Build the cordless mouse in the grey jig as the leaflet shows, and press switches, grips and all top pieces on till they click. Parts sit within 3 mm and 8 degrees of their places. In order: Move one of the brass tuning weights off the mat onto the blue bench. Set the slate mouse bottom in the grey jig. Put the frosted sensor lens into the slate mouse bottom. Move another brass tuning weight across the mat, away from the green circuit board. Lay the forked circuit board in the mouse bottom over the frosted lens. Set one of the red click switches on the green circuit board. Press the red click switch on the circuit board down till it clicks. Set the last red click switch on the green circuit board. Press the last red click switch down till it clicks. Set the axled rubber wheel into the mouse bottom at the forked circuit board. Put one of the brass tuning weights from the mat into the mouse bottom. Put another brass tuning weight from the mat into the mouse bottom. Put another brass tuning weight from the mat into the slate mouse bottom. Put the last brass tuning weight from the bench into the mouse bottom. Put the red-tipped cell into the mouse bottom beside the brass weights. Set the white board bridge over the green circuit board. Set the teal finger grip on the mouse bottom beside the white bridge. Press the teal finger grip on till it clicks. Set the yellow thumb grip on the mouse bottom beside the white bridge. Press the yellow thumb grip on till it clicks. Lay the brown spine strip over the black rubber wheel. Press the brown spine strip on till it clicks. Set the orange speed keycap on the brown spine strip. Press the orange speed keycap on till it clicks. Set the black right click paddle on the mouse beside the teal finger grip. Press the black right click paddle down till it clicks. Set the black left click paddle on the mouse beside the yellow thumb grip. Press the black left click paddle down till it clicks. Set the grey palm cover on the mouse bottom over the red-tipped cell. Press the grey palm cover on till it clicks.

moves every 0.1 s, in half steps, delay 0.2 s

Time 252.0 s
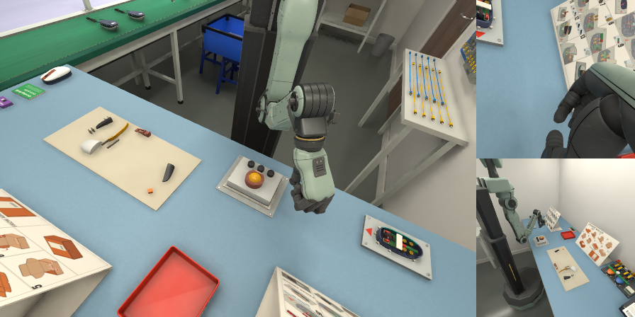C550 R552621327489599510534513407004t522539629i524573631m508553589r487549580e545617411

R403500533503556507500
R402502536502556510500
R400500537502556510500
R399500539503556507500
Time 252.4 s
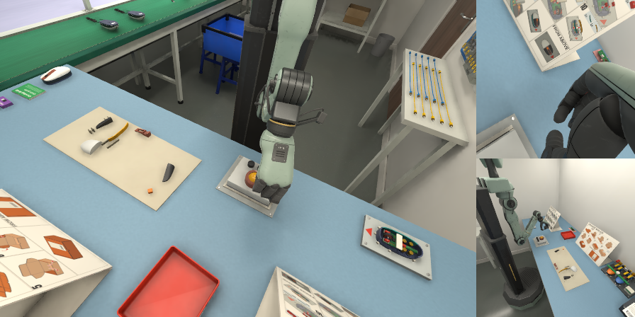C550 R533620334491598515496515401004t522539629i524573631m508553589r487549580e544617417

R400502541503554507500
R401502543503552507500
R400502545503552507500
R398504546503552507500
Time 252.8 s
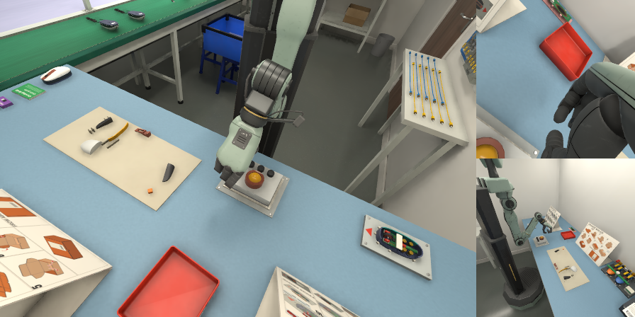C550 R509620344494598520451514414004t522539629i524573631m508553589r487549580e544617420

R399504548503552507500
R399504550503550507500
R400506552503548507500
R401506554501546508500
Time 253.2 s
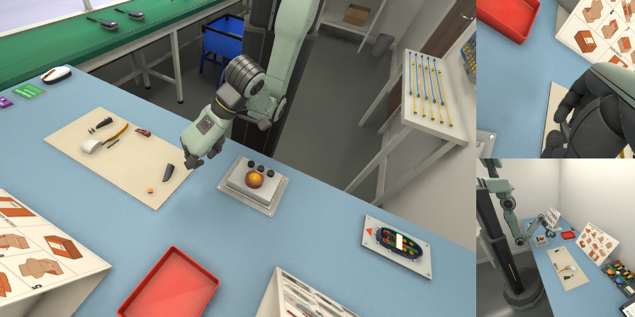C550 R490621353499598522424513437004t522539629i524573631m508553589r487549580e543617418

R400508558501546508500
R399508561503546507500
R400510563502544506500
R402512564500542506500
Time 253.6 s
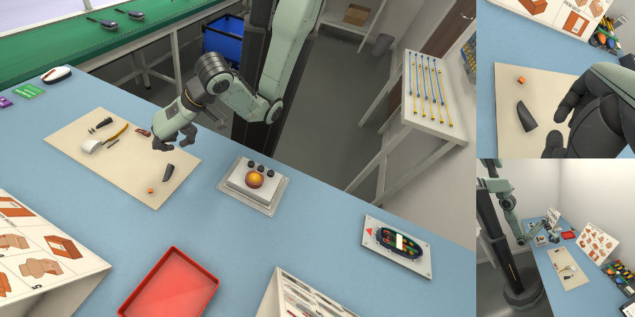C550 R466622366504598521405510472004t522539629i524573631m508553589r487549580e538617415

R403512566501540508500
R402514568501538508500
R405518569501536508500
R405520571501536508500
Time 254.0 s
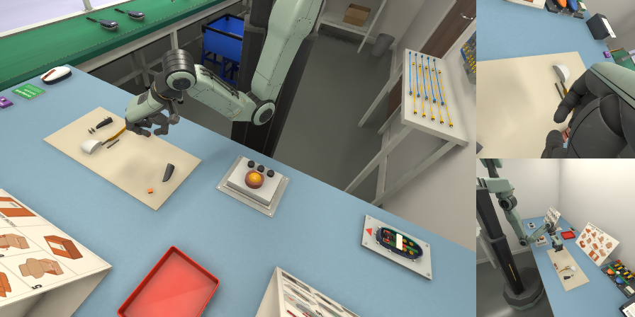C550 R444625380507598519400506503004t522539629i524573631m508553589r487549580e530616412

R406524573501534508500
R411532573501528508500
R413540575501524508500
R430546562501520508500
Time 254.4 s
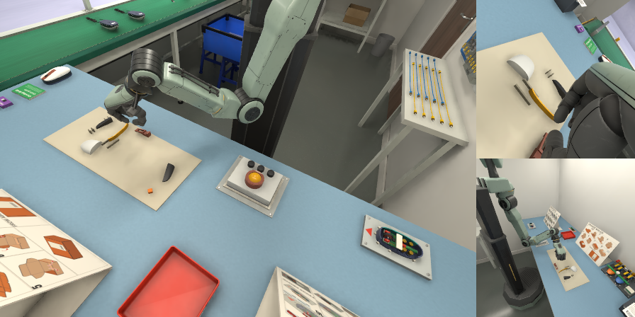C550 R424630396508598517404502529004t522539629i524573631m508553589r487549580e520614411

R458548540500512506500
R479536519501504504500
R493518505
hold
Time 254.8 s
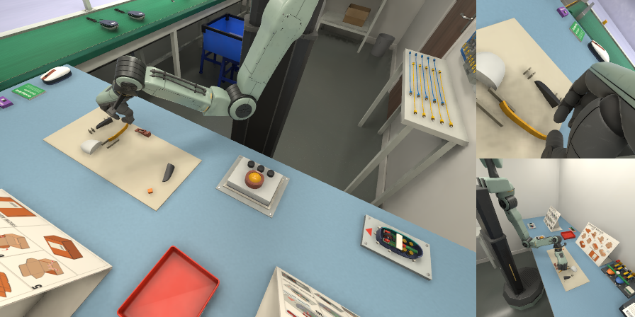C550 R411639407506599515409499541004t522539629i524573631m508553589r487549580e514612413

R500500500501500502500
hold
R500508500
R500524500
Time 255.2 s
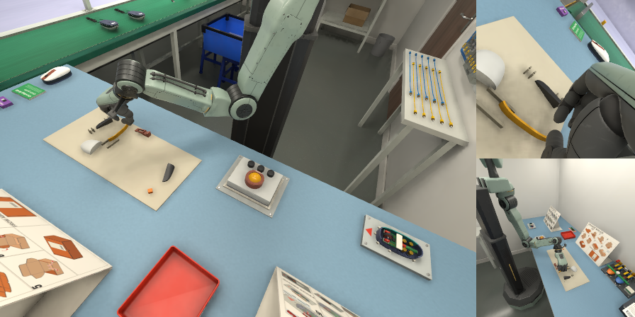C550 R410640407505599516409498541004t522539629i524573631m508553589r487549580e515612413

R500532500
R500528500
R500520500
R500514500
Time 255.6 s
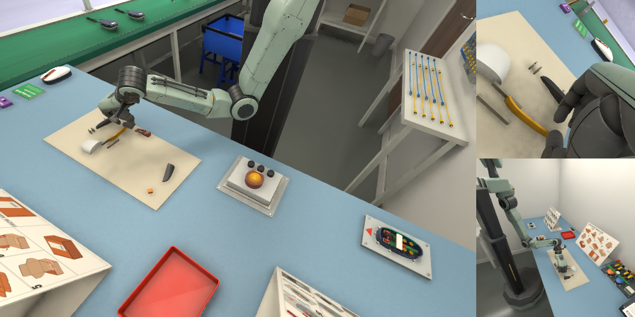C550 R410645407505599516409498541004t522539629i524573631m508553589r487549580e516613413

R500508500
hold
hold
Rt500502500i500498499
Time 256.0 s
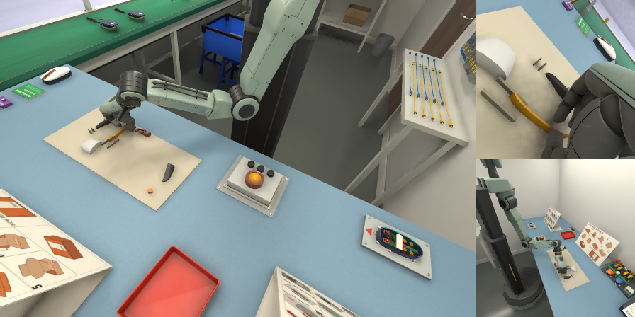C550 R410648407505599516409498541004t522539629i524573631m508553589r487549580e517613414

Rt500505500i501494500
hold
Rt500504500i501495500
Rt500503500i500494500
Rt500503500i500495500
Rt500504500
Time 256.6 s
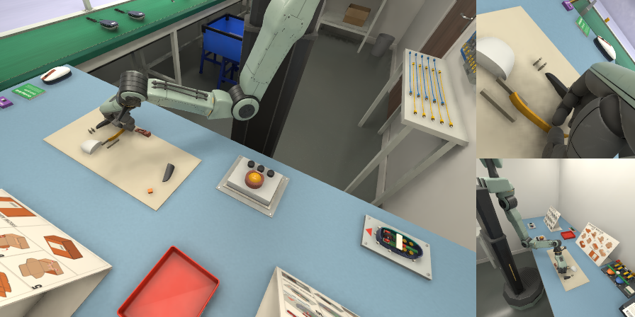C550 R410648407505599516409498541000t522544629i525567631m508553589r487549580e517613414

R500498500t500504500
R500496500t501501499i501497498m500500499r500500499
R500488500t501502498i501495497m500500496r500500496
R500478500
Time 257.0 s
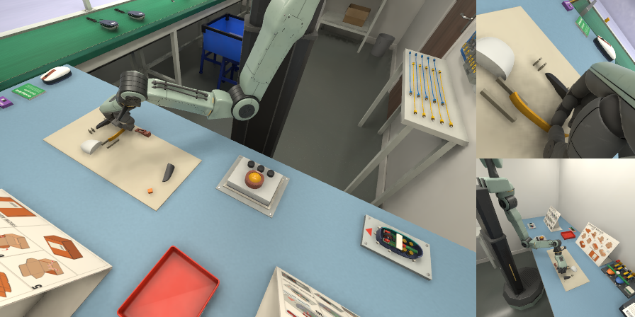C550 R410648407505599516409498541000t522547629i525564632m508553589r487549580e517613414

R500466500t500504498i501495497m500500496r500500496
R500462500m500500496r500500497
R500476500m500500496r500500497
R500492500m500500496r500500497
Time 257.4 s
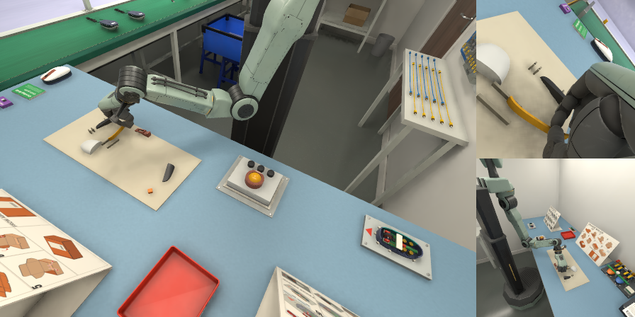C550 R410643407505599516409498541000t522546629i525563631m508553585r487549576e516613413

Rm500500496r500501497
hold
R502496499
R507476495500502500500m500501499r499501498
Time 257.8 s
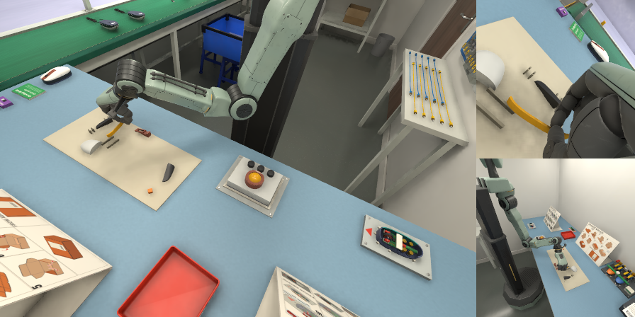C550 R410640407505599516409498541000t522546629i525563631m508553581r487549572e515612413

R514454486
R539446463499496496500
R565448440498488494500
R579458428498482494500
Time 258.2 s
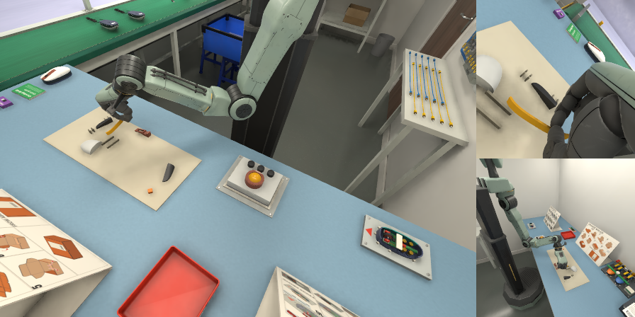C550 R411637407505599516409498542000t522546629i525563631m508554578r486550570e514612412

R586468424499476492500
R588476423499470492500
R589480425500466494500
R590484428500464494500
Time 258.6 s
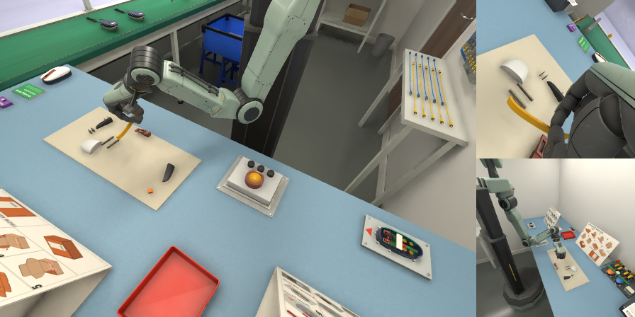C550 R426626394506599515405501532000t522546629i525563631m508554578r486551569e520614410

R591486430500462494500
R591488430500460494500
R592490432500458494500
R592492434500456494500
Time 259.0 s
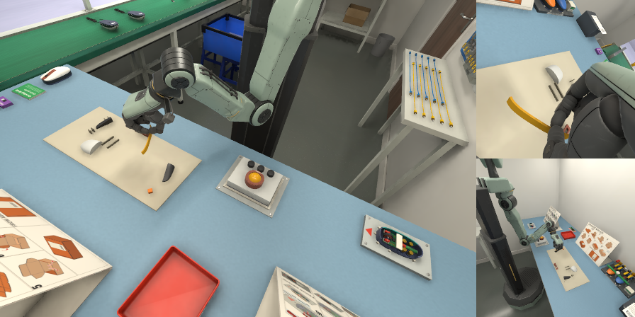C550 R448621376505598518400504503000t522546629i525563631m508554578r486551569e530615410

R593494436500454494500
R592494439500454494500
R595496440500452494500
R595496442499452496500
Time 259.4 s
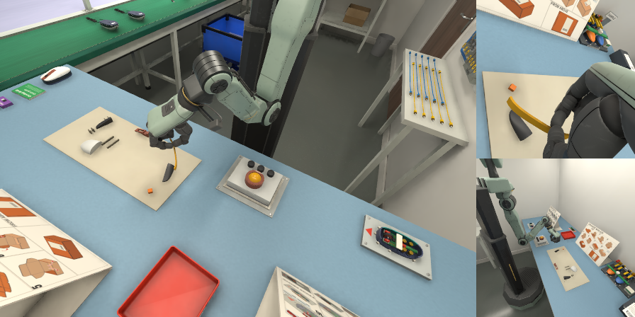C550 R468619361501598520405507470000t522546629i525563631m508554578r486551569e537617413

R593498442499452496500
R594498444500450494500
R595498446500450494500
R596500448498448494500
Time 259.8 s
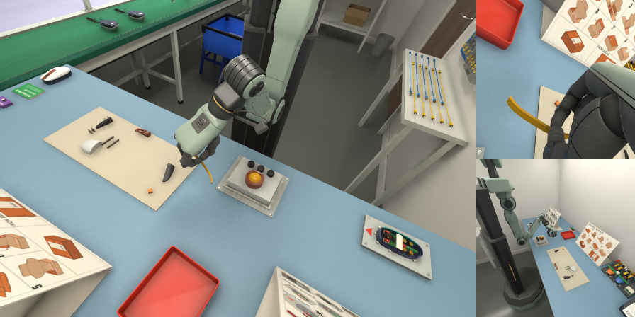C550 R486618350496598520419509442000t522546629i525563631m508554578r486551569e541617415

R596500448498448494500
R594500450500448494500
R595500452500446494500
R595502452500446494500
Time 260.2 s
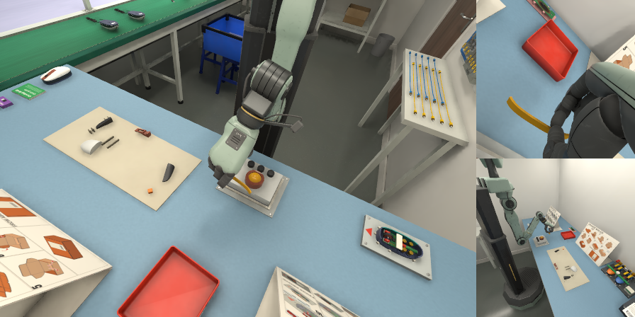C550 R509618337491598517451511414000t522546629i525563631m508554578r486551569e543617415

R594502455500446494500
R595502457499446492500
R595502457501446491500t501505497i500496498
R595504459502444493500
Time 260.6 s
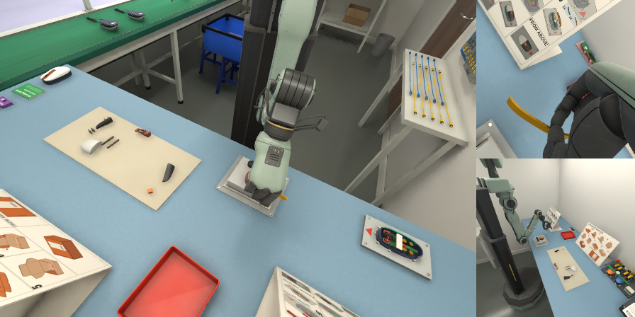C550 R530618327487598514489513401000t522546629i525563631m508554578r486551569e543617411

R594504459500444494500
R594504461499444492500
R593504464501442491500
R594506466501442491500
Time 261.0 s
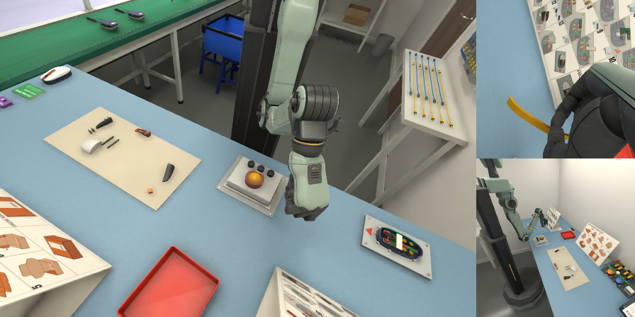C550 R548619319486598510526514404000t522546629i525563631m508554578r486551569e545615403

R594506466501442491500
R593506468501442491500
R592508471503440492500
R591510473503440492500
